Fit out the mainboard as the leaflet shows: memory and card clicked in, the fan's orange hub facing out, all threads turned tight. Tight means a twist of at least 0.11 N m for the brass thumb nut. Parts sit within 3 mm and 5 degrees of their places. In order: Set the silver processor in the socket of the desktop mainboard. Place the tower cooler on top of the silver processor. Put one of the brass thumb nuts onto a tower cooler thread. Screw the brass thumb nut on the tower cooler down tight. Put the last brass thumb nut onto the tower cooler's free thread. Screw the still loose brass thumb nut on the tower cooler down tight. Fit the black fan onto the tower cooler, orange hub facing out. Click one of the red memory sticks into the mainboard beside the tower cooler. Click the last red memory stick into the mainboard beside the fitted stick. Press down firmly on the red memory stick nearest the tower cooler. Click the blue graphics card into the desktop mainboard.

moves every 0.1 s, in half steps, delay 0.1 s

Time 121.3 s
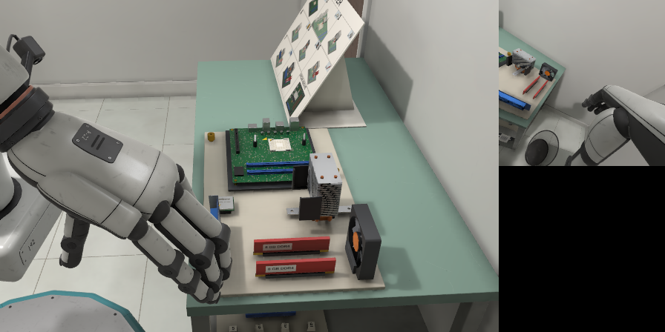C535 R468600345501600500600499491136t521485675i530648677m506649678r482650673l460647646e372506420

hold
Ri499500500m500498500
Ri497500500m500473498r500485502l500497502
Ri494500500m501437479r501441491l502469509
Ri493500499m502424446r502417458l509424494
Rm503448440r503433425l510416454
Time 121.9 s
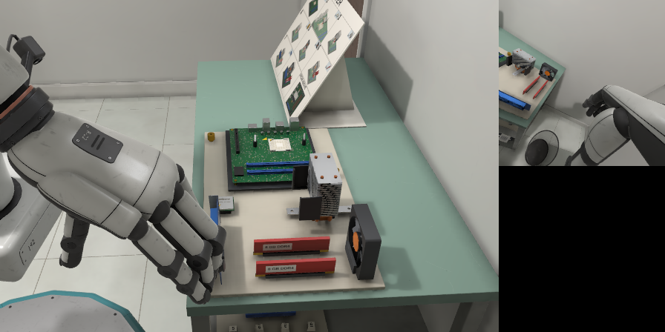C535 R468600345500600500600500491117t521484675i525648677m506597664r483604669l462624654e372506420

Rm502480459r502472437l506449436
Rm501496485r501496469l501488453
R500500500m500499491r501500493l500501482
Rr501500497l500502494
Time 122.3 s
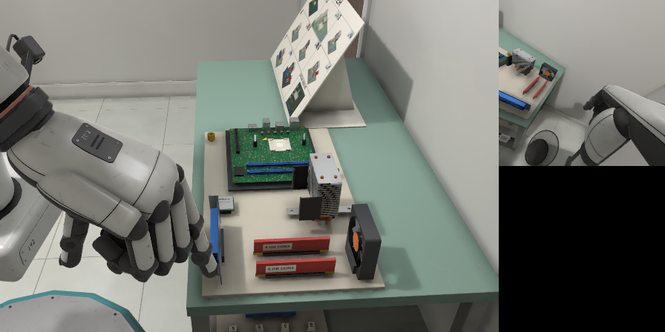C535 R468600345501600500600499491097t521484675i522643678m509562611r485557596l469554590e372506420

Rr500500498l501501496 B501500505
Rl501500497 B502500518
Rl501500498 B504500535
B505500550
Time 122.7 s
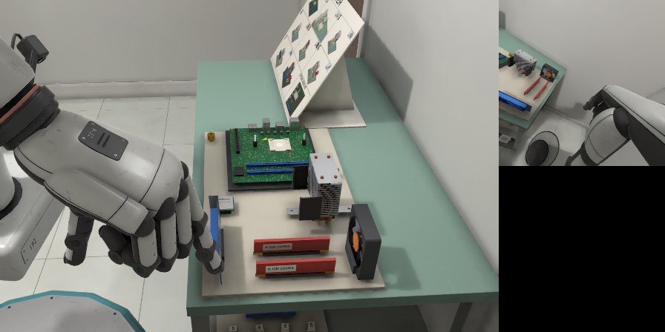C535 R471600349501600500600499495097t521484675i522643678m509562606r486557594l470555585e373506420

B507501560
B507501565
B507501565
B506500558
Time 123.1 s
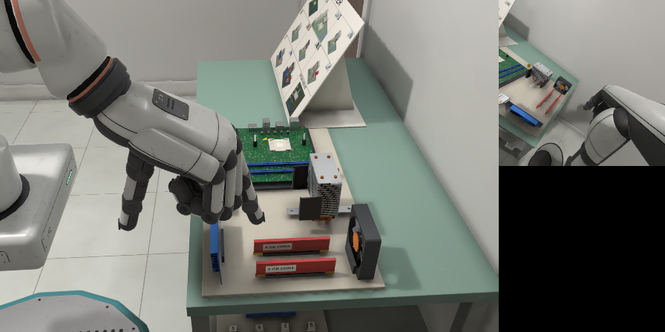C535 R485600371500600500599500513097t521484675i522643678m509562606r486557594l470555585e375506422

B505500545
B504500530
B502500513
hold
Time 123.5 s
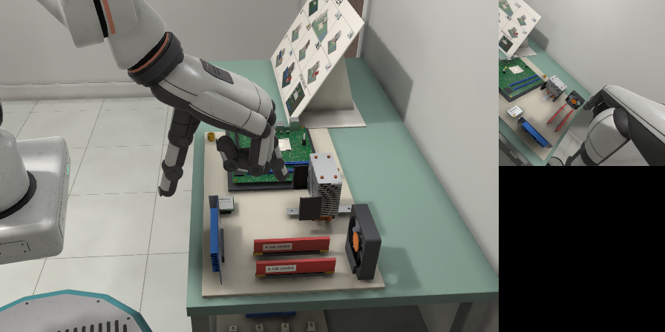C535 R491600386500600500597500525097t521484675i522643678m509562606r486557594l470555585e376506424

hold
hold
hold
R498500510500520500500t500505501i500496500
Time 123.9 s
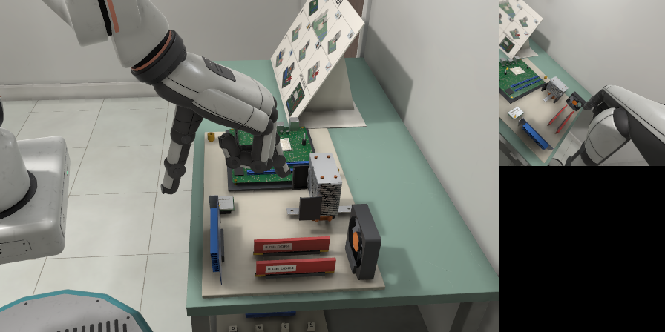C535 R491600386500600500597500525097t521484675i522643678m509562606r486557594l470555585e376506424

R496500520502540500500t500511501i500491500
R493500525502546498500t500514501i500492499
R496500524500544498500t500513500i500494498
R496500520500540498500t500512500i500493499
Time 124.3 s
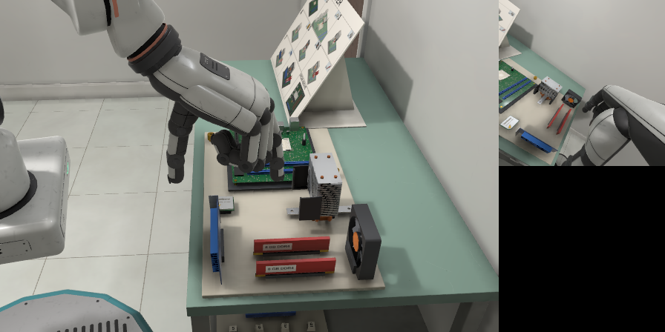C535 R490600389501600502600499497078t522498677i522632678m509562606r486557594l470555585e367507428

R499500518500536498500t500512500i500489500
R496502520500534500500t500512500i500487500
R496502520500536500500t500511500i500487499
R499500518500536500500t500509498i500487491
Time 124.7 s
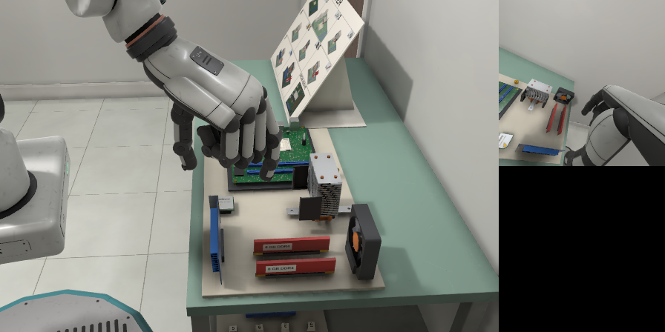C535 R490601393502600502595499470056t522513677i522618678m509562606r486557594l470555585e361508427

R499500518500536500500t500509494i501488484
R496502520500538500500t500510486i501490482
R496502520500540498500t501508484i501497491
R496502522500546498500t500503492i501498495
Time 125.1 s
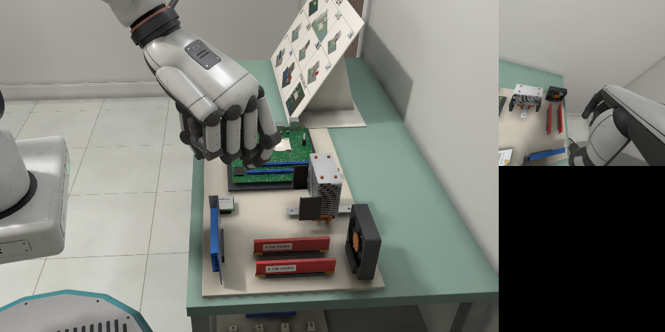C535 R489601397503600502583499444033t522527666i523602659m509562606r486557594l470555585e359508424

R495502526502552500500t501506492i501495499
R497502530500560500500t501503496i500499498
R496504534500568500500
R495504536500572498500t501499498
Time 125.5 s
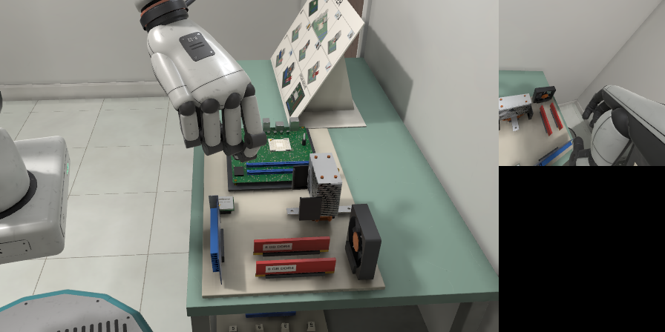C535 R488601403506600501553498415027t523532656i524599656m509562606r486557594l470555585e366507420

R495506538500574500500t500500498
R495506538500574500500
R495508538500574500500
R493508537502574502500
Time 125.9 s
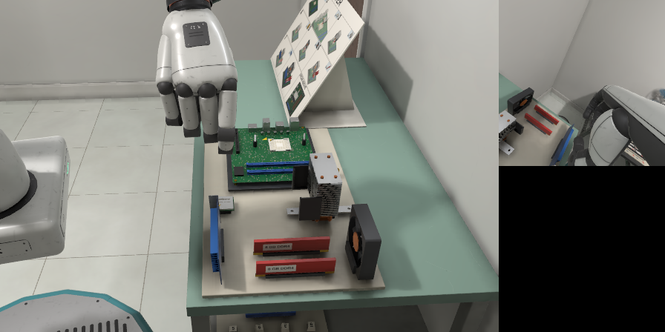C535 R487602411509600497500497400028t523532654i523601656m509562606r486557594l470555585e385506422

R493506539502574502500
R495506538500574502500
R495506538500576502500
R495508538502576502500
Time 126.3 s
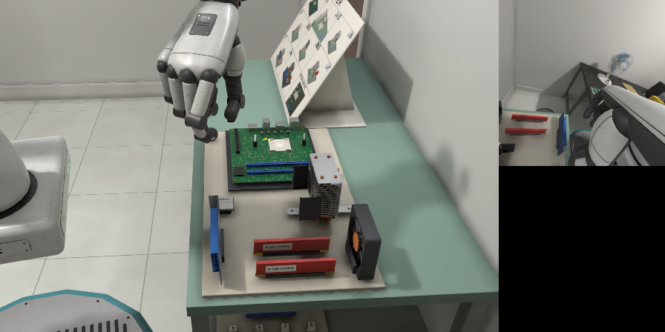C535 R486602419507599491447496415028t523532654i523601656m509562606r486557594l470555585e404509428

R493506537502574500500
R493506537500576500500
R495506538500574502500
R495506536502570502500
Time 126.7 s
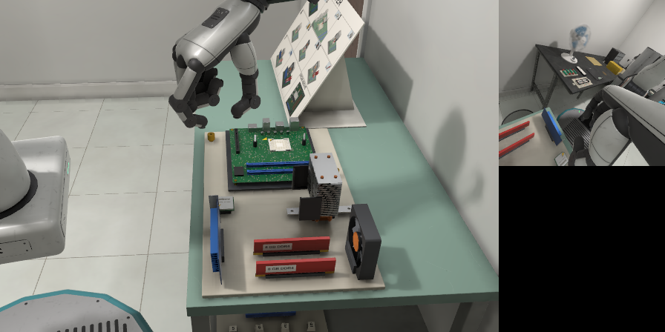C535 R485603427502599487410496457028t523532654i523601656m509562606r486557594l470555585e417514430

R497504530502562500500
R496502520502544500500
R496500509504520501500
hold
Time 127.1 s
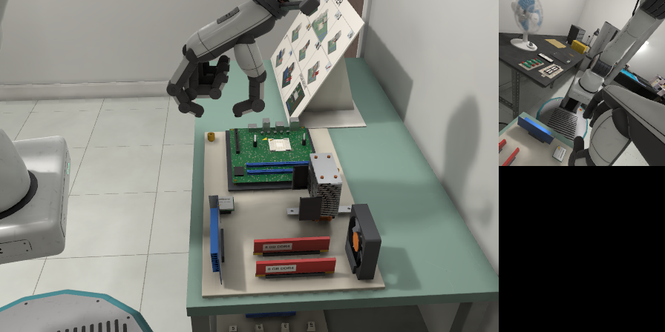C535 R484604432496599486400495494028t523532654i523601656m509562606r486557594l470555585e422517429

hold
hold
hold
hold
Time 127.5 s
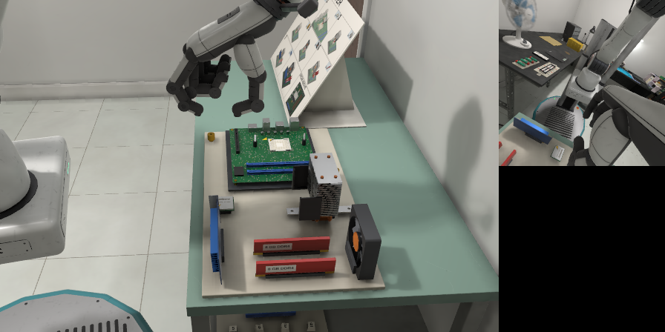C535 R484604432496599488400495495028t523532654i523601656m509562606r486557594l470555585e422517429

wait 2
R496502499
R496510499e498512500
R498522500e500526500
R498534500e500538500
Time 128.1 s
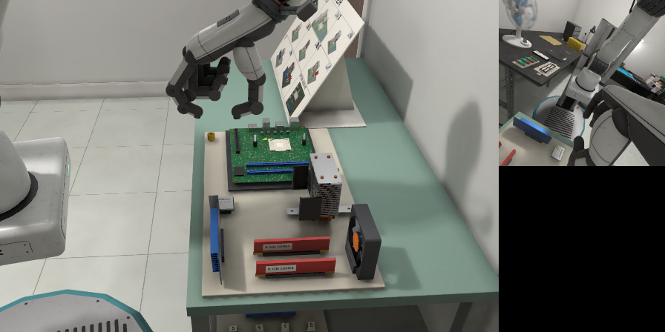C535 R484607432496599488400495495028t523532654i523601656m509562606r486557594l470555585e422519429

R498546498e502542500
R498552498e502544500
R498548500e502544500
R498540500e500542500
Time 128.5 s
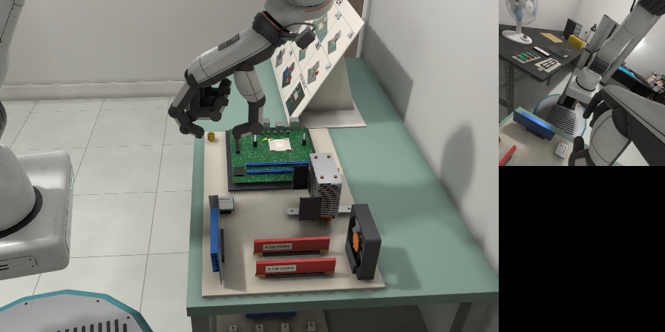C535 R484618432495599488400495495028t523532654i523601656m509562606r486557594l470555585e422529429

R498540500e500542500
R498540498e500542500
R498538498e500540500
R498538500e500540500
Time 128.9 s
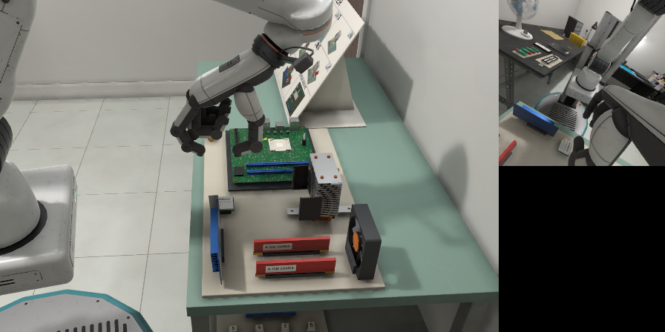C535 R484627432496599488400495495028t523532654i523601656m509562606r486557594l470555585e422538429

R498538500e500540500
R498538500e500540500
R498536498e500540500
R498538500e500542500
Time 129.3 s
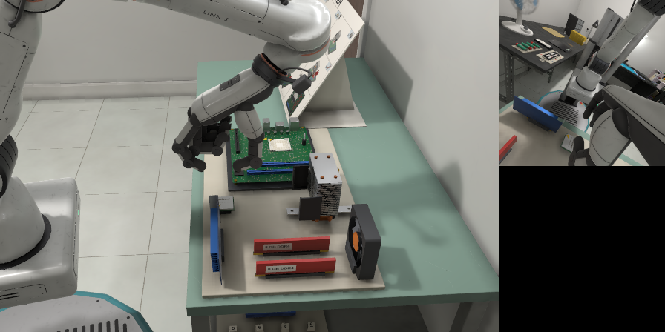C535 R484635432496599488400495495028t523532654i523601656m509562606r486557594l470555585e422546429

R498540500e500542500
R498534500e498540500
R498522498e498534500
Re498518500
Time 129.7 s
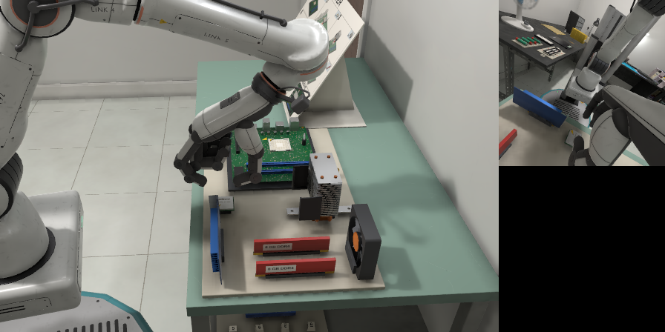C535 R484643432496599488400495495028t523532654i523601656m509562606r486557594l470555585e422555429

R498500500
hold
hold
hold
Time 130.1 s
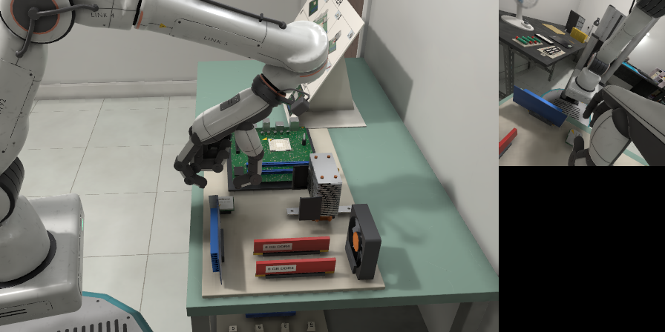C535 R484643432496599488400495495028t523532654i523601656m509562606r486557594l470555585e422555429

R500510498
R502520498
R500516500
hold
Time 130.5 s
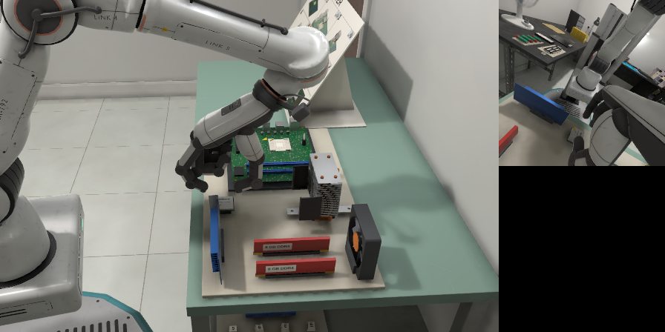C535 R484646432495599488400495495028t523532654i523601656m509562606r486557594l470555585e423556429

hold
hold
hold
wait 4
R502516498
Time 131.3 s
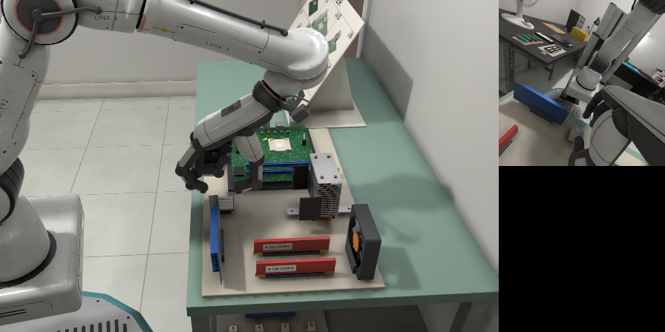C535 R484646432496599488400495495028t523532654i523601656m509562606r486557594l470555585e423556429

R505532497
R503538496
R500530498
R498516500
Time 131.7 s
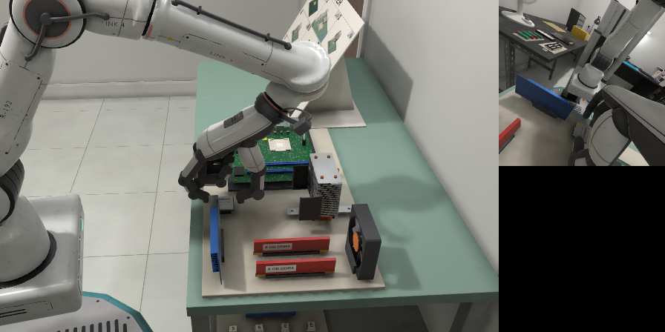C535 R485653432495599487400495495028t523532654i523601656m509562606r486557594l470555585e426558429

R498504500
hold
Rt500505500i500498500
Rt501507500i501492500
Ri501490500
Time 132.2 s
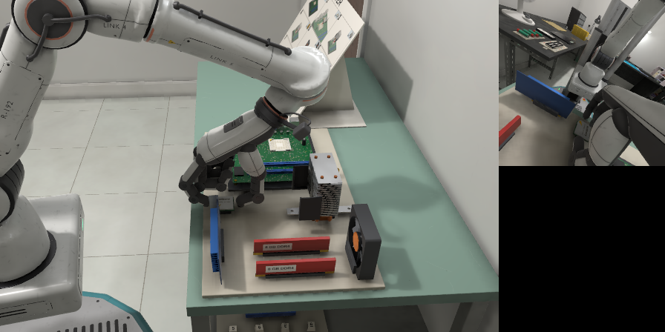C535 R485654432496599488400495495024t523535654i523599656m509562606r486557594l470555585e426558429

Ri501495500
Rt500502500i500496500
hold
Rt500502500i500498500
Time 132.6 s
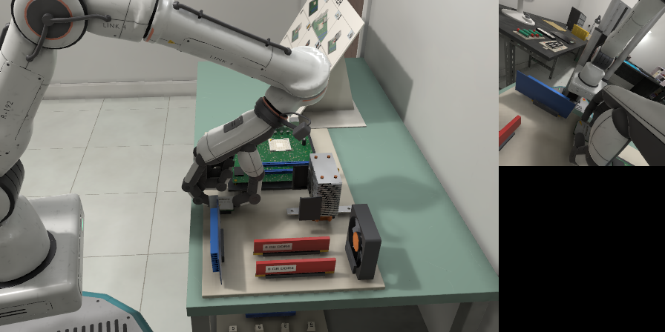C535 R485654432496599488400495495016t524540654i524592657m509561605r486557594l470555585e426558429

Rt500499500i500498499m500501499r500500499
Rt500502499i501496498m500500496r500501496l500500497
Rt500504498i501494497m500500495r500500496l501500496
Ri501495498m500500495r500500496l501501496
Rt501506498i501494498m500500495r500500496l501501496
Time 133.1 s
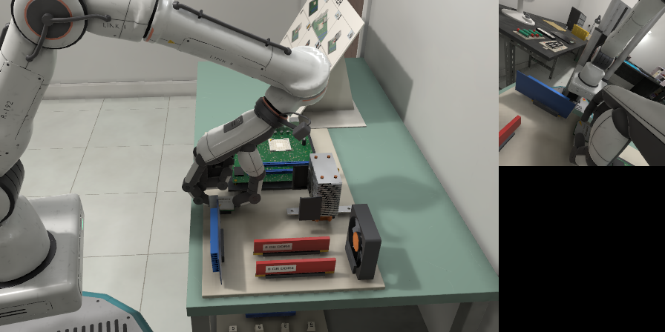C535 R485654432496599488400495495016t524539654i525591656m509562600r486557590l470556581e426558429

Rm500500496r500501496
Rm500500496r500501496l501501497
Rm500500496r500501496l500501497
R498494500m500500496r500501496l500501497
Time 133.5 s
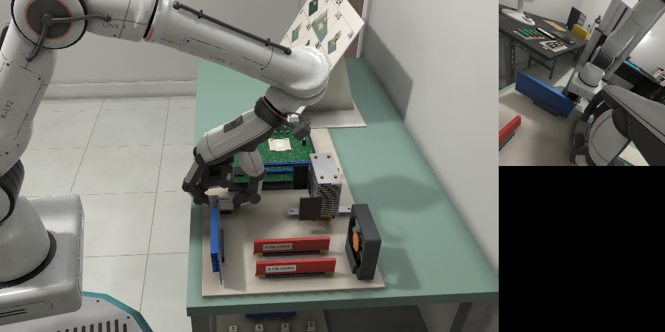C535 R485654432496599488400495495016t524539654i525591656m509562594r486558585l470557577e426558429

R500478502500494500500m500500496r500501496l500501497
R503460507500482500500
R505466515500458500500m500502498r499502498l500501498
R510482522498438500500
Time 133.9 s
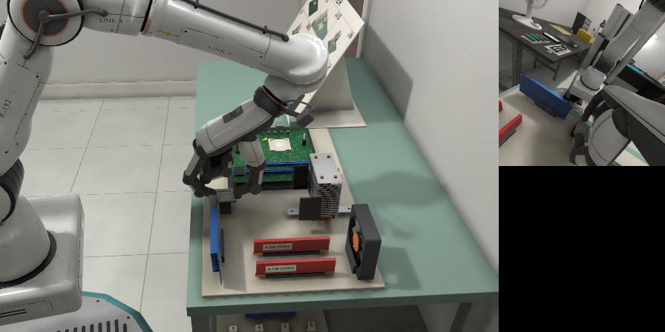C535 R486648434498599488402495479016t525539654i525591656m509562590r486559581l469559573e423556431

R511490528498426500500
R511492527498424500500m500501499r500501499
R511492527500424500500
R511490527500426500500
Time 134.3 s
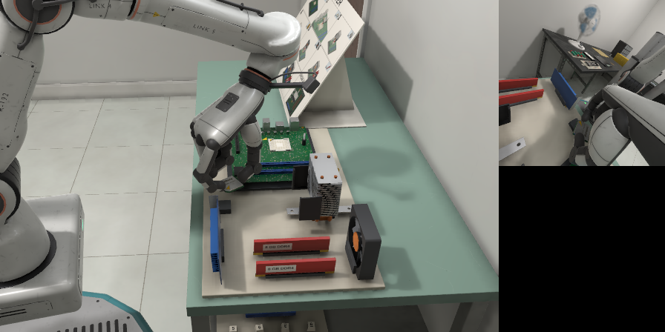C535 R489646440505599488428495430017t525539654i525591656m509564589r486561580l469559573e416554436

R511490527500426498500
R512490525500426498500
R512492525500426498500
R514492525500426498500
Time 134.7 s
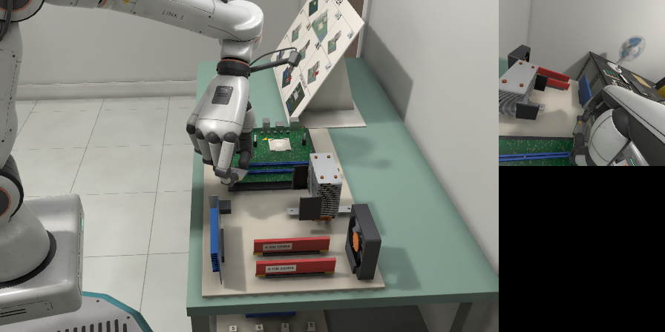C535 R492645446511599493477495403017t525539654i525591656m509564589r486561580l469559573e404549435

R514492525500424498500
R514492525500424498500
R512494525500424498500
R514496523500426498500
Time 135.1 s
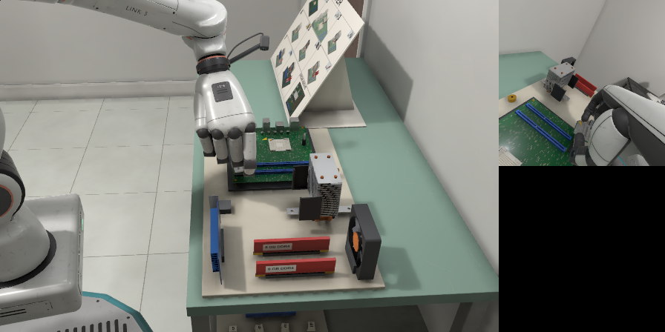C535 R496644452513599499534494406017t525539654i525591656m509564589r486561580l469559573e392546429

R514496523502426498500
R514496523502424498500
R514496523502426498500
R516498523502426498500
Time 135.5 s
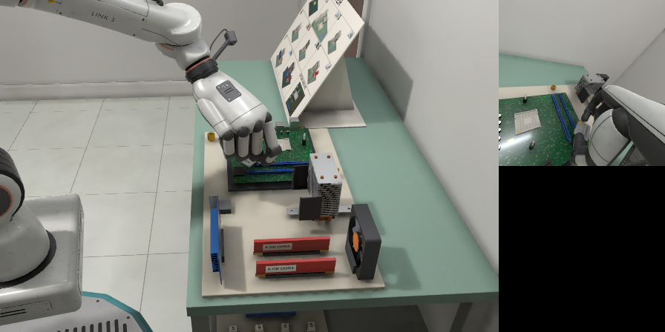C535 R499644458511599506579495439017t525539654i525591656m509564589r486561580l469559573e380545421

R516498523502430498500
R514498521504436499500
R513496517504446499500
R512496512504456499500
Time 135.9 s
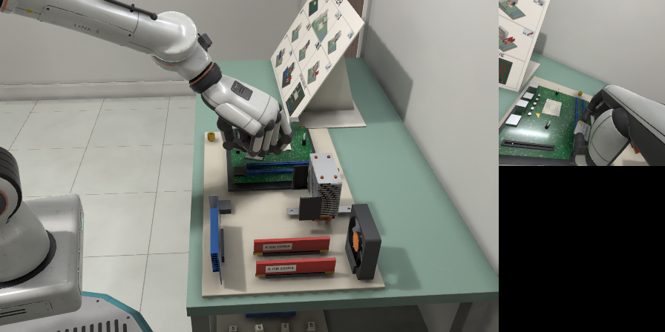C535 R502644463506599510598495483017t525539654i525591656m509564589r486561580l469559573e376545420

R510496510502462498500
R511496508502466498500
R509496508504468499500
R509498508504468499500
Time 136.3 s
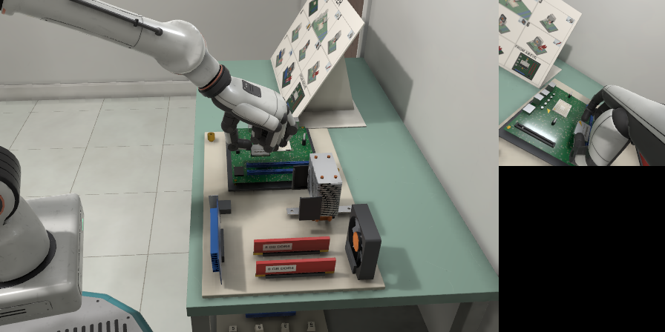C535 R504643466504599512599495511017t525539654i525591656m509564589r486561580l469559573e378545421

R509498508502468498500
R510498510502468500500
R510498512504466501500
R510498512504464501500
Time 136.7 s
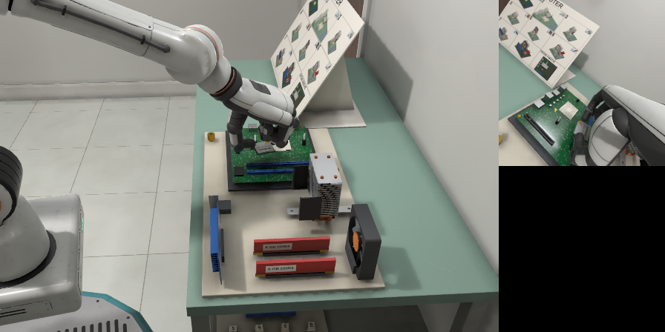C535 R505643469501599512593495536017t525539654i525591656m509564589r486561580l469559573e383545422

R512498514502458500500
R513498517502452500500
R515498519504446501500
R516498523504438501500
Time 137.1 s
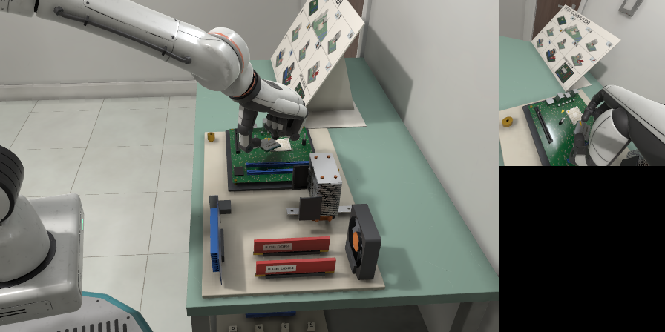C535 R508643473497599511574495567017t525539654i525591656m509564589r486561580l469559573e394546423

R520498526504430503500
R519498528504426503500
R519500528504424503500
R517502528504428503500
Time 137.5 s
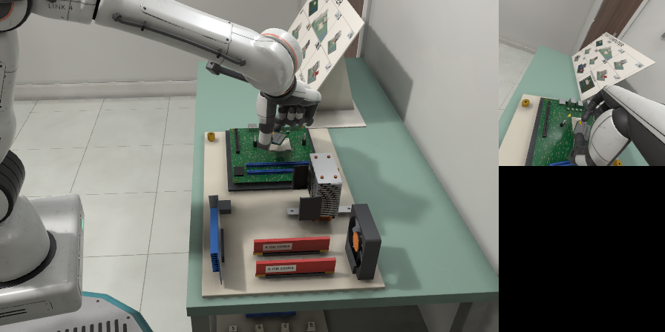C535 R511643479492599508529495596017t525539654i525591656m509564589r486561580l469559573e415552426

R517506528501434504500
R509514516501460504500
R503518505502484502500
R500512500
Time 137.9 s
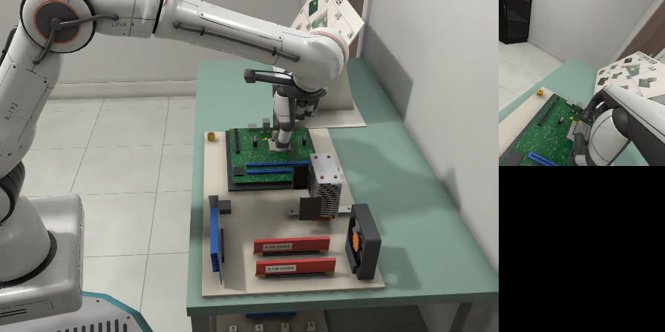C535 R514646482489599504496495600017t525539654i525591656m509564589r486561580l469559573e429560429

R500506500502500502500
R498504500502500502500
R498504498
hold
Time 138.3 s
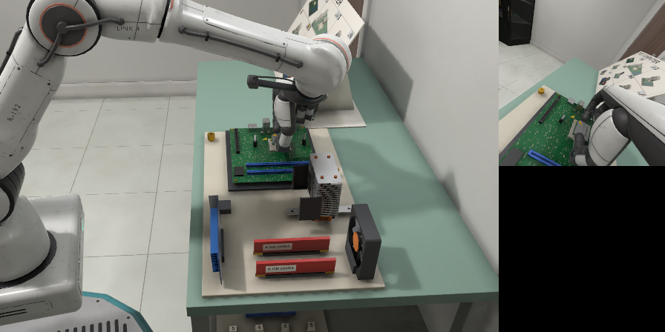C535 R514648483488599505495494600017t525539654i525591656m509564589r486561580l469559573e430560429

R500500498
R500500500
R498500500500498500500
hold
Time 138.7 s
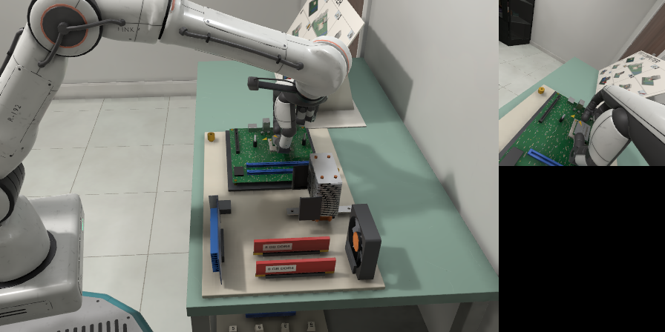C535 R514648483487599505495494600017t525539654i525591656m509564589r486561580l469559573e431561429

hold
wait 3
R498508500500498498500
R498518500
R498514500500498500500
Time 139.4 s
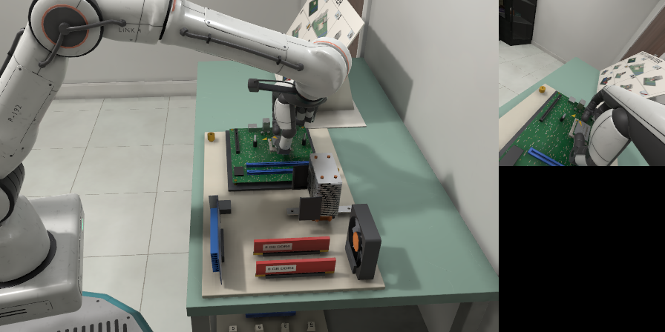C535 R514650483488599505494494600017t525539654i525591656m509564589r486561580l469559573e431561430

R500504500
R500502502
R498502502
R494500501
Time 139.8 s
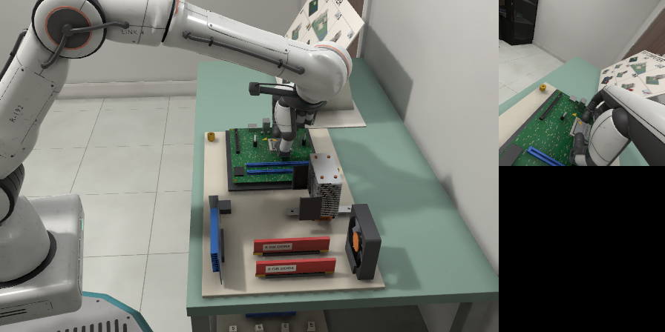C535 R514651483488599505493494600017t525539654i525591656m509564589r486561580l469559573e432561430

R494500499
R496500497
R499498496
R499498496
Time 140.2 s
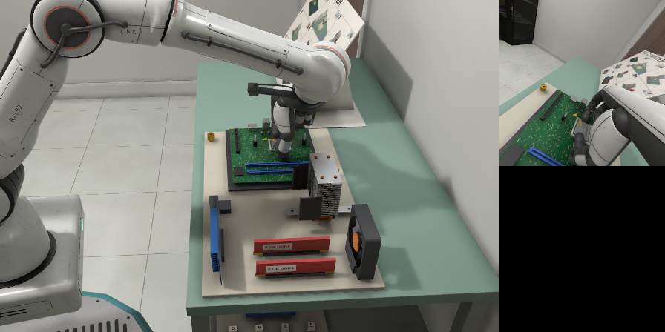C535 R513651483488599505493494600017t525539654i525591657m509564589r486561580l469559573e431561430

R501498496
R503498496
R502498498
R500498500
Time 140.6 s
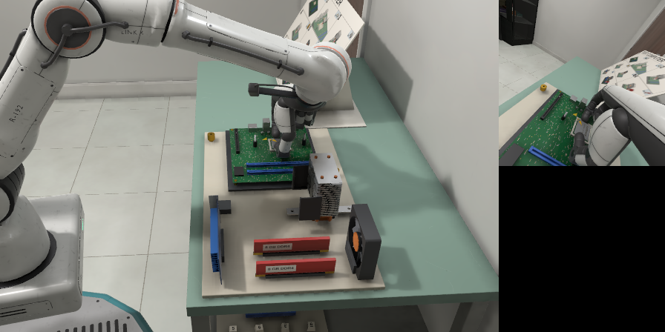C535 R513651483488599505493494600017t525540654i525591657m509564589r486561580l469559573e432561430

R498498500t500504499i501495498
R498496500t499502500i500498500
Rt500499500i500501500
R498494498i500502500
Rt500497500i500503500
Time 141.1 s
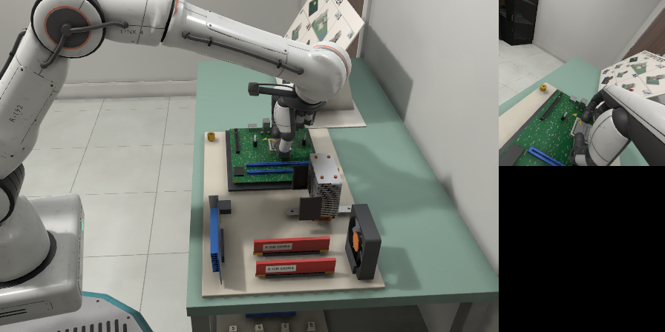C535 R513651483488599505493494600018t525539654i525592657m509564589r486561580l469559573e431561430

Ri499504500m500498506r500499502l501498503
R498498500t499499500m500497510r500497509l501496505
Rm500498511l501498507
Rm500500509r500499504l500499505
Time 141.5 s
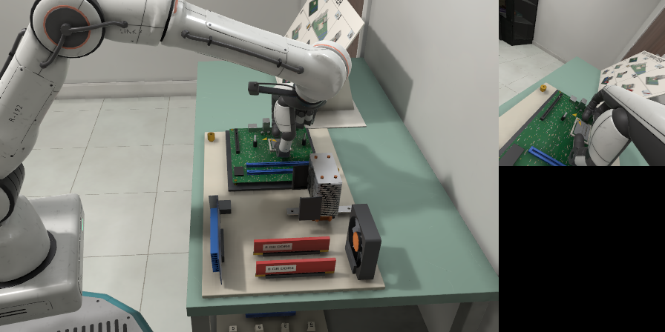C535 R513651483488599505493494600021t524537654i524596657m509562597r486558586l470556577e431561430

Rm500500506r500500503
Rr500500503l500500502
R498494498m500500502l501500502
R498476498r500500503l501500502
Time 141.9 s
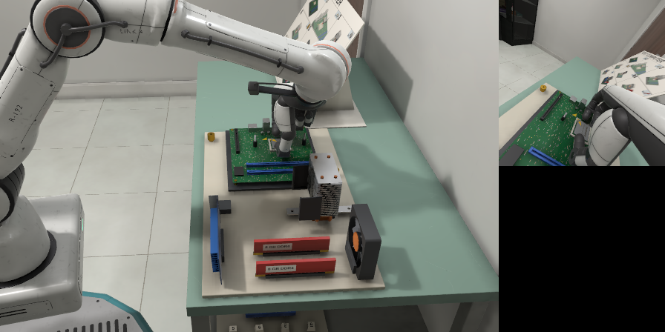C535 R513650483488599505493494600020t524537654i524596657m509561604r486558590l469556581e431561430

R499454496r500500503l501500503
R501434484
R501428472
R502436470
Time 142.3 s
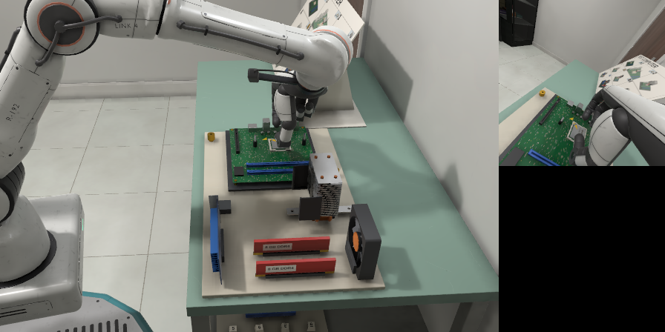C535 R514640481488599505493494600021t524537654i524596657m509561605r486558594l470556584e428559428

R500452476
R499474486
hold
hold
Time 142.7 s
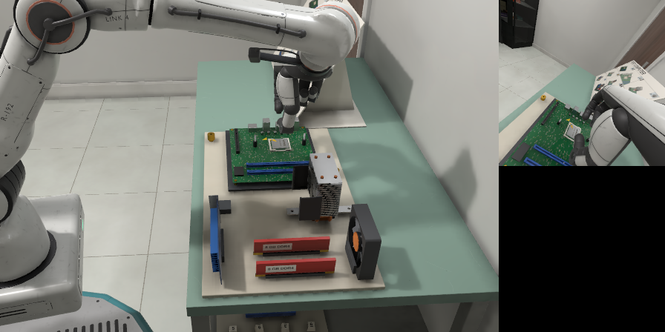C535 R514631476488599505493494600021t524537654i524596657m509561605r486558594l470556584e427558427

hold
hold
Rt500497506i500505507m500500506
Rt500483517i498521518m498507532
